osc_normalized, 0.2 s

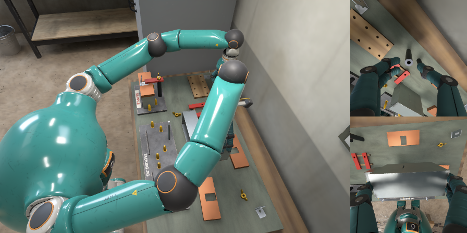R 542 10 246, 0 1 -100, 8 -100 -1, 126, tips 0 -80 142, 12 80 142, -12 80 142. L 649 308 139, 0 -1 -100, 71 -70 0, 35, tips 0 26 145, 12 -25 146, -12 -25 146. Base. Camera 350 -397 854, 8 61 -79, 99 -11 1

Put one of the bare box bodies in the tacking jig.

[-0.257, -0.116, 0.110, 0.003, -0.003, 0.002, -1.00, 0.000, 0.000, 0.000, 0.000, 0.000, 0.000, 0.000, 0.000, 0.000, 0.000, 0.000, 0.000, 0.000, 0.000, 0.000, 0.45, 0.000, 0.000, 0.000, 0.000, 0.000, 0.000, 0.000, 0.000, 0.000, 0.000, 0.000, 0.000]
